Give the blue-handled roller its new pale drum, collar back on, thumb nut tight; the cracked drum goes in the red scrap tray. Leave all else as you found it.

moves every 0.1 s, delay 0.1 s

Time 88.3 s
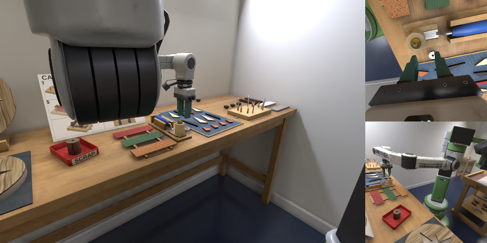C520 R503571455500600500439500579045e440508398

R509527519
R505521511
R502513505
R500506502
hold
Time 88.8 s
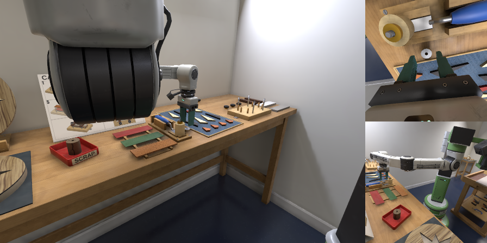C520 R506581462500600500439500579048e450515401

hold
hold
R500504500500499500500
R501509500
R501516500
R501519500
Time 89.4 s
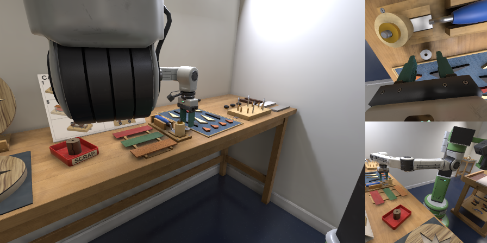C520 R506584462500600500438500578048e450516401

R500518500500499501500
R500512500
R500506500500500500500
hold
hold
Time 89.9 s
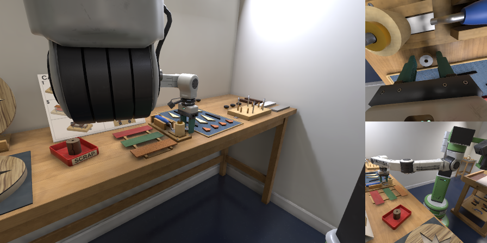C520 R506591462500600500438500578048e452521401

hold
R500499500500500500460
R500500500500500500460
R500500500500500500460
hold
R501499499500500500460
R501499499500500500464
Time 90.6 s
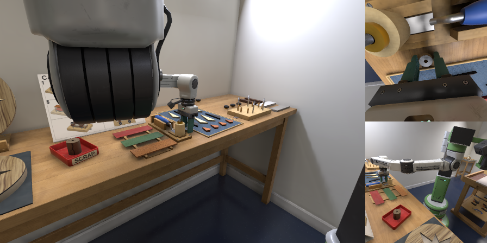C520 R506591462500600500438500578032e452521401

R500500500
hold
R500496500
R500489500
R500480500500499500500e499487502
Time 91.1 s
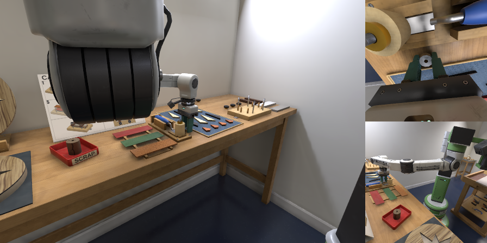C520 R506590462500600500438500578028e452521401

R500471499500497500500e495482500
R499464497500494500500e495480501
R498461495499490500500e492478498
R497458494499486500500
R496457492500483500500
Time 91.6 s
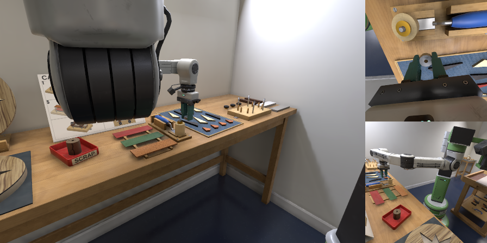C520 R506573461500600500429500570028e449511401

R496459490500482500500
R495462487500482500500
R492470482500482500500e484482493
R489481476500482500500e478487490
R488494474499484500500e475496488
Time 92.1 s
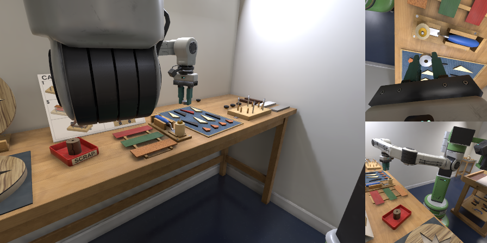C520 R502554453500600501410499543028e442501399

R489505476499488500500e479502490
R492511482499492500500
R496511490500496500500
R499507497500498500500
hold
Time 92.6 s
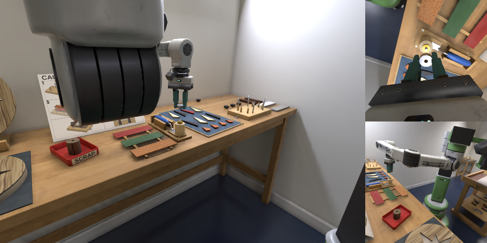C520 R498557444500600500404500528028e432501394

R500500500
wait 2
R500502500
R500505501
R501510501
R501514501
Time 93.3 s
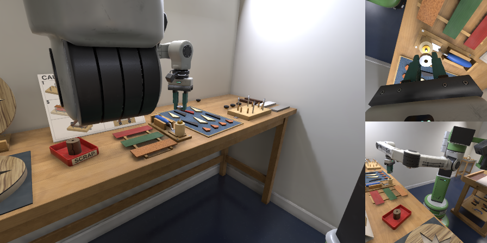C520 R498558444500600500404500527028e432502394

R500517501
R500518501
R501515500
R500510500
R500509500e500503500
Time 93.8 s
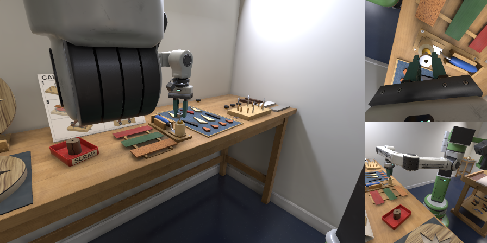C520 R498567445500600500404500527028e433508395

R500508500e500502500
R500508500e500501500
R500510500e500503500
Re500506500
hold
